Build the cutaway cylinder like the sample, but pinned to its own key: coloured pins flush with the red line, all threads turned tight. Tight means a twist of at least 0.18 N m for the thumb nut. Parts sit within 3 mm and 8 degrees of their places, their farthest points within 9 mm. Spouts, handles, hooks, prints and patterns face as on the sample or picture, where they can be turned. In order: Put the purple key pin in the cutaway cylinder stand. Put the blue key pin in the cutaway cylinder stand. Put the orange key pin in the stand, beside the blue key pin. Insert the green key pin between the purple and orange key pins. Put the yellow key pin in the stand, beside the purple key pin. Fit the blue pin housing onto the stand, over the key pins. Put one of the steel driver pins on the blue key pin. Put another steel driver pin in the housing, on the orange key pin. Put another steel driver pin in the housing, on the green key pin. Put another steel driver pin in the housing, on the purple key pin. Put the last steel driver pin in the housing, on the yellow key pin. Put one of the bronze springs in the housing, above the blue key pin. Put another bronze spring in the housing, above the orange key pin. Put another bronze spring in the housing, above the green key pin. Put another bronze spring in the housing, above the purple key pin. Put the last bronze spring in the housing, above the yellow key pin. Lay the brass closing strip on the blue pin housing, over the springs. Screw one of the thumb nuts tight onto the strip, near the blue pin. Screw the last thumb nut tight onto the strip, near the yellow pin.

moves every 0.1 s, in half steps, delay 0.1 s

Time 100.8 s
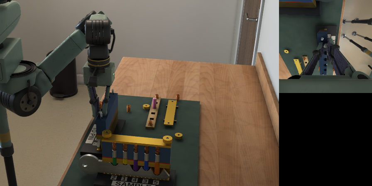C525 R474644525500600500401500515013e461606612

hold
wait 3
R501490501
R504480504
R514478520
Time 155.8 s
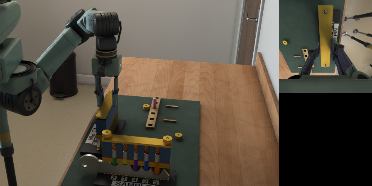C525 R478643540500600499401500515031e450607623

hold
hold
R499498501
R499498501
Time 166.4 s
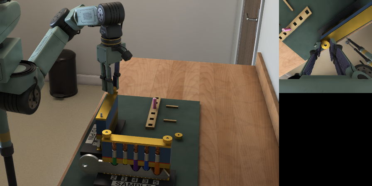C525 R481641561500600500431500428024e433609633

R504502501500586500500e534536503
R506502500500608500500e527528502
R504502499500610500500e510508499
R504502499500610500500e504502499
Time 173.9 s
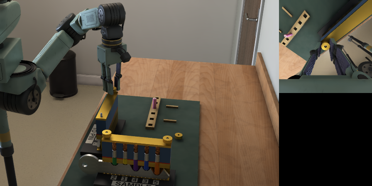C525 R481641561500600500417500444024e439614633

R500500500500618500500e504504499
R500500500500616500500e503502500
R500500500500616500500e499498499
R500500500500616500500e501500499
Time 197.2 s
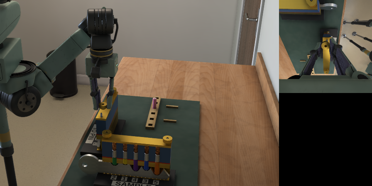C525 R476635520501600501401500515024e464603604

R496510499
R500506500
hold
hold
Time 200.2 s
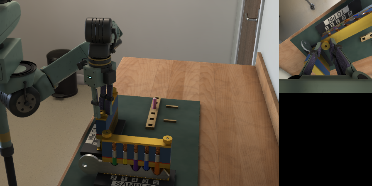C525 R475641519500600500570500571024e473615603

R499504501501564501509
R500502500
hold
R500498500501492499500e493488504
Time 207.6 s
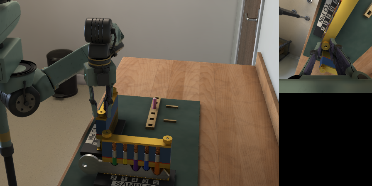C525 R475641519500600500595500531024e475617602

R501502501500498500509
hold
hold
R499498499500492500500
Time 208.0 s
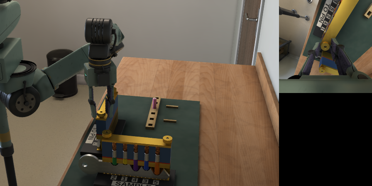C525 R475642519500600500595500531033e475618602

R499500499500454500500e476466510
R500500500500412500500
R500498500500390500500
R500498500500384500500e462454512
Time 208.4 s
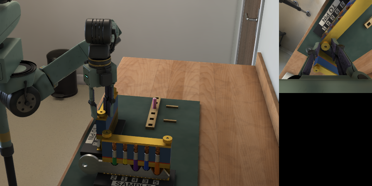C525 R475642519500600500581500559033e471612604

R500500500500382500500e479476507
R500502500500386500500e496496501
R500500500500384500500e496496501
R500500500500386500500e499498501
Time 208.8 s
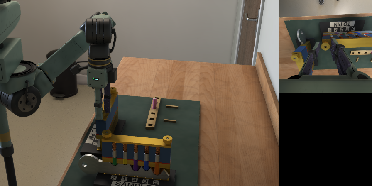C525 R475642519500600500510500599033e465605605

R500500500500382500500e503504500
R500500500500382500500e501504501
R500500500499386499500e499500501
R500498500499382499500e501502501
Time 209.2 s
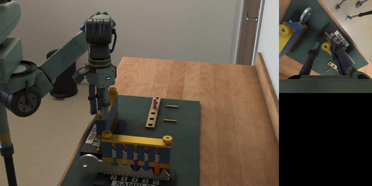C525 R475642519500600500434500575033e465605605

R500500500500386500500e500500500
R501500501500384500500e501502499
R500500500500382500500e504506499
R500500500500382500500e500498500
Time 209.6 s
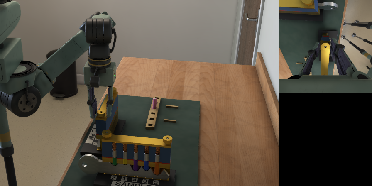C525 R475641519500600500400500502033e465605606

R500502500500384500500e499498501
R500500500500386500500e496496501
R500500500500384500500e499498501
R500500500500384500500e503502500
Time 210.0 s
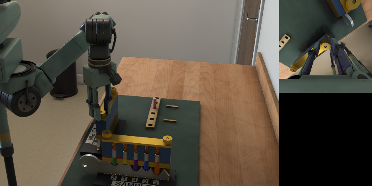C525 R475642519500600500432500427033e465605606

R500500500500384500500e506506500
R500500500500386500500e500502500
R500500500500386500500e500502500
R500500500500386500500e496496501
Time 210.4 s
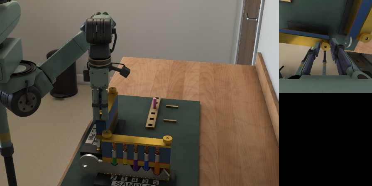C525 R475641519500600500499500400033e465605606

R500500500500382500500e493490501
R500500500500392500500e497496500
R500500500500430500500e503504500
R500500500500472500500
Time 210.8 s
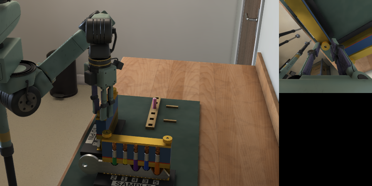C525 R475641519500600500578500438033e464604606

hold
R500500500500500500488
R500500500
hold
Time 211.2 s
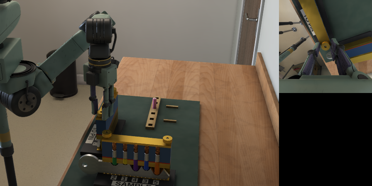C525 R475641519500600500586500448032e465605606

hold
hold
hold
R500500500500508500496
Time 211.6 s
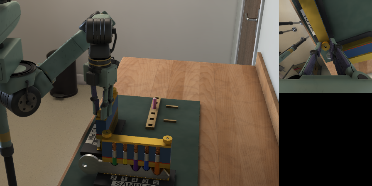C525 R475642519500600500586500448024e465605606

R500500500500548500500
R500500500500590500500e547556485
R500500500500610500500
R500500500500616500500e528536489
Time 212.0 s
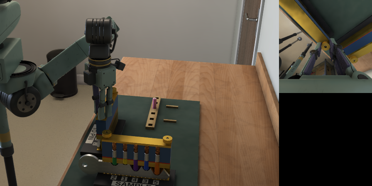C525 R475642519500600500556500417024e469610604

R500500500500616500500e506508497
R500500500500618500500e499498501
R500500500500616500500e497496503
R500500500500616500500e499498501
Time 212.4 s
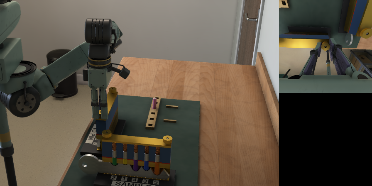C525 R475642519500600500477500403024e473615603

R500500500500614500500e497498503
R500500500500616500500e501502499
R500500500500618500500e500500500
R500500500500618500500e501502499
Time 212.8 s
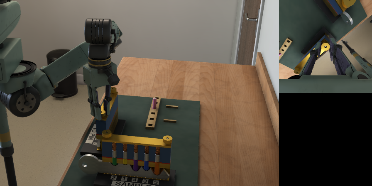C525 R475642519500600500413500451024e473615603

R500500500500616500500e500500500
R500500500500616500500e497496500
R500500500500616500500e499498501
R500500500500618500500e497496500
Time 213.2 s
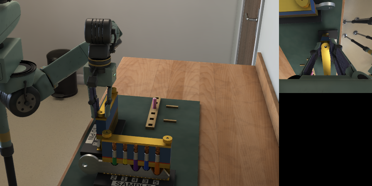C525 R475642519500600500402500521024e473615603

R500500500500616500500e503502497
R500500500500618500500e501502499
R500500500501616499500e501500499
R500500500501616499500e499498499
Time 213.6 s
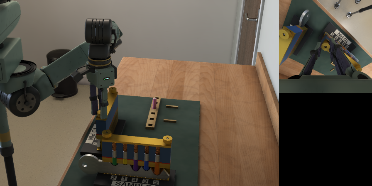C525 R475642519500600500460500592024e473615603

R500500500500614500500e497496500
R501500501501616501500e499498501
R500500500500616500500e497496500
R500500500501618499500e501502499
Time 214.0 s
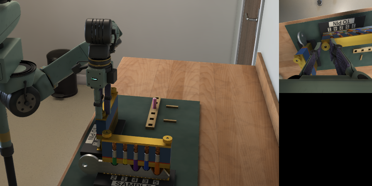C525 R475642519500600500540500591024e473615603

R500500500501616499500e507508496
R500500500500608500500e520526489
R500500500500572500500
hold
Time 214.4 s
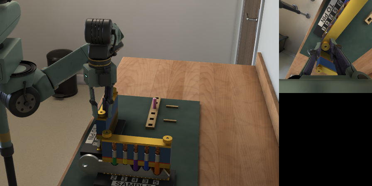C525 R475642519500600500591500542024e475617602

hold
R500500500500500500500
R500500500500500500510
R500500500500500500509
hold
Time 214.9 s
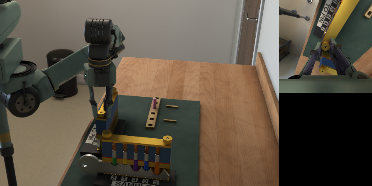C525 R475642519500600500595500531024e476619601

hold
R500500500500492500500
R500500500500454500500
R500500500500414500500e460446520
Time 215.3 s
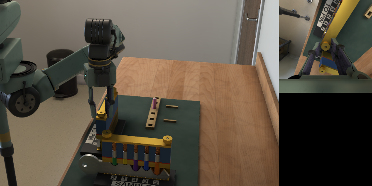C525 R475642519500600500594500533033e476619601

R500500500500390500500
R500500500500386500500
R500500500500386500500e472468508
R501500501500386500500e491490503
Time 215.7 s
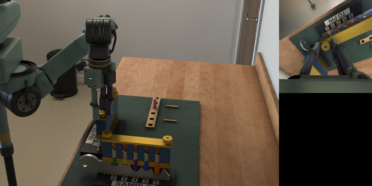C525 R475642519500600500550500586033e466607605

R500500500499384499500e501502501
R500500500500386500500e503504500
R500500500500388500500e500502500
R501500501500386500500e501502499
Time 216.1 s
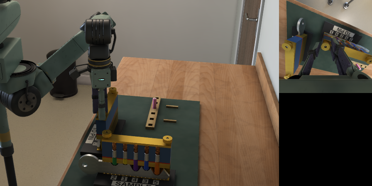C525 R475642519500600500481500598033e465606606

R500498500500386500500e496496501
R500500500500384500500e499500501
R500500500500386500500e499498501
R500500500500384500500e500500500
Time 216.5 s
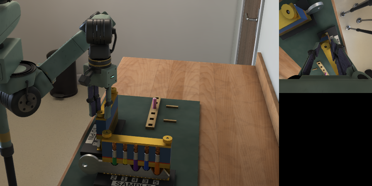C525 R475642519500600500410500545033e465605606

R500500500500386500500e503504500
R500500500500388500500e507508499
R500500500500388500500e503502500
R500500500500384500500e503502500
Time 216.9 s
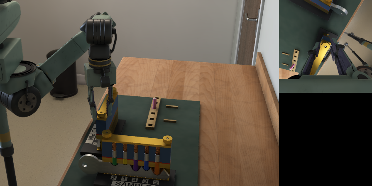C525 R475642519500600500406500465033e466606606

R500500500501384499500e496496501
R500500500501386499500e497498500
R500500500500384500500e497498500
R500500500499384499500e499500501
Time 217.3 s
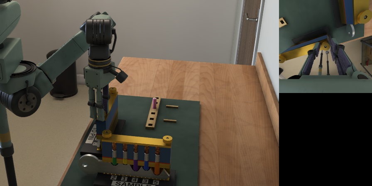C525 R475642519500600500453500412033e465605606

R500500500500388500500e503502500
R500500500500386500500e500500500
R500500500500386500500e503502500
R500500500500386500500e490488501
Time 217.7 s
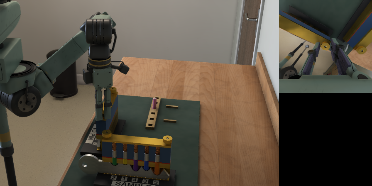C525 R475642519500600500542500409033e465605606

R500500500500384500500e483480503
R500500500500392500500e476474504
R499500499500432500500
R500500500500472500500
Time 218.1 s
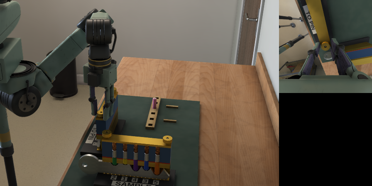C525 R475642519500600500595500468033e462602606

hold
R500500500500500500485
hold
hold
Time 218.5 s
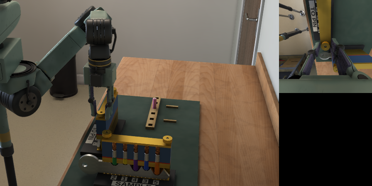C525 R475642519500600500598500480033e461600606

hold
hold
hold
hold
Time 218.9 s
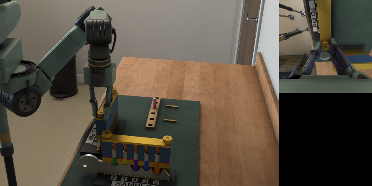C525 R475642519500600500598500480024e461600606

R500500500500500500490
hold
hold
hold
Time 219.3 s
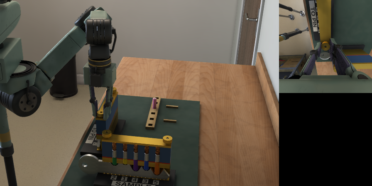C525 R475642519500600500598500480023e461600606

hold
R500500500500546500500e528532497
R500500500500592500500
R500500500500614500500
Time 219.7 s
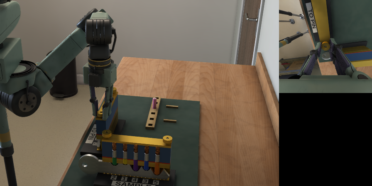C525 R475642519500600500592500460023e463602606

R500500500500614500500
R500500500499614501500e534544489
R500500500499612501500e513518496
R500500500500612500500e499498501
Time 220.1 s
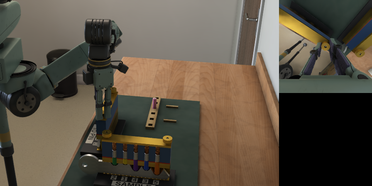C525 R475642519500600500534500406023e473614603

R500500500500614500500e497498500
R500500500500612500500e503504497
R500500500500616500500e501502499
R500500500500614500500e500500500
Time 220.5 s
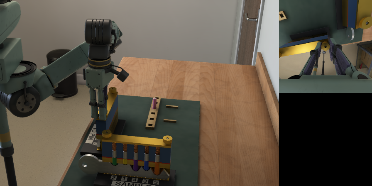C525 R475642519500600500454500411023e473615603

R500500500500614500500e499498501
R500500500500616500500e496494501
R500500500500614500500e497496500
R500500500500614500500e506508497
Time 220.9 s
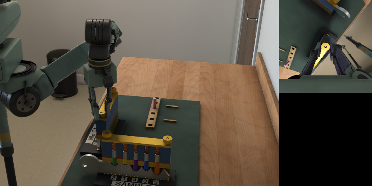C525 R475642519500600500407500462023e473614603

R500500500500614500500e503504497
R500500500500614500500e500500500
R500500500500614500500e497496500
R500500500500614500500e496494501
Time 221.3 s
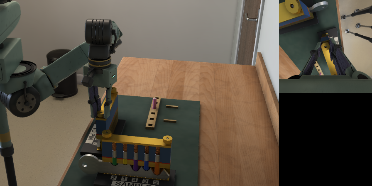C525 R475642519500600500414500551023e473615603

R500500500500612500500e497496500
R500500500500614500500e506506497
R500500500500616500500e503502497
R500500500500616500500e501500499
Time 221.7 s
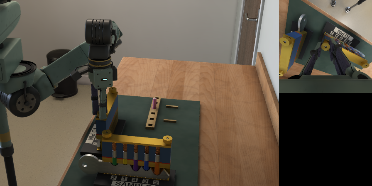C525 R475642519500600500467500595023e473615603

R500500500500614500500e499498501
R500500500500614500500e497496500
R500500500500610500500e497496500
R500500500500600500500e503504497
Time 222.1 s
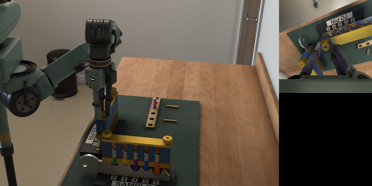C525 R475642519500600500556500583023e473615603

R500500500500586500500
R500500500500566500500
R500500500500548500500e509512494
R500500500500526500500
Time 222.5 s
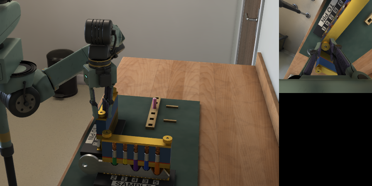C525 R475642519500600500591500541023e476619601

R500500500500512500500
hold
hold
R500500500500502500512
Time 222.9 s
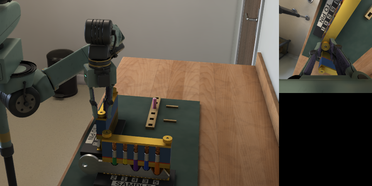C525 R475642519500600500594500533023e475618602

hold
hold
hold
hold
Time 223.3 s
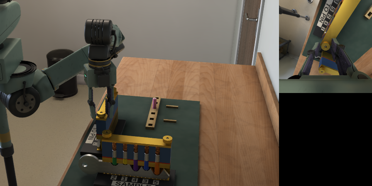C525 R475642519500600500595500533035e476618601

hold
R500488500
R500474500
R500456500
R500444500e490466490
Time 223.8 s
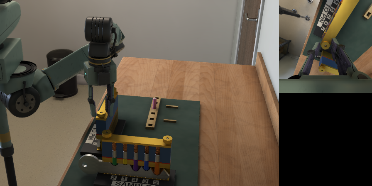C525 R475640519500600500595500533035e475617601

R500448500
R500462500
R500480500
hold
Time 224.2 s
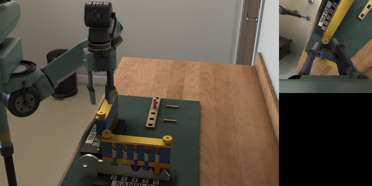C525 R475629519500600500595500533035e474612599

hold
hold
hold
hold
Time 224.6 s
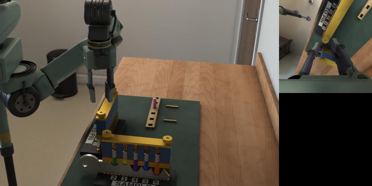C525 R475629519500600500595500533035e474611598

hold
hold
hold
hold
